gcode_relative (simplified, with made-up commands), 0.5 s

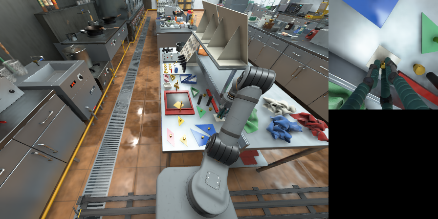R 521 -275 851, 0 0 -100, 21 98 0, 15. Base. Camera 18 167 1511, 66 -2 -75, -3 -100 0

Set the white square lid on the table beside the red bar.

G91 G1 X0.5 Y-0.4 Z-5.4 A0.0 B0.0 C0.0 S33.2
